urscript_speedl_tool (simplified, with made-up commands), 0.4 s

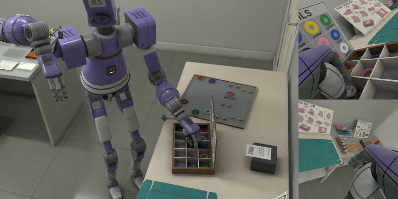R -388 826 1081, 0 100 0, 43 0 -90, 96, tips 15 -12 123, 21 106 124, 4 106 125, -13 107 122. L 147 1350 1245, 18 93 -33, -61 37 70, 3, tips 15 -34 124, 16 -60 125, 7 -44 74, -10 -40 66. Base. Camera 1397, -4 64 77, 100 6 0

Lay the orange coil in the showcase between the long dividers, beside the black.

right: speedl(in_tool([0.000, 0.000, 0.000, 0.00, 0.00, 0.00]), a=5)
right: rq_move(0)
right: set_thumb([0.000, 0.000, 0.000])
right: set_index([0.000, 0.000, 0.000])
right: set_middle([0.000, 0.000, 0.000])
right: set_ring([0.000, 0.000, 0.000])
left: speedl(in_tool([-0.003, -0.061, -0.193, -0.14, -0.02, -0.01]), a=5)
left: rq_move(245)
left: set_thumb([0.000, 0.000, 0.000])
left: set_index([0.000, -0.003, 0.000])
left: set_middle([0.000, 0.000, 0.000])
left: set_ring([0.000, 0.000, 0.000])
set_base([0.000, 0.000, 0.000])
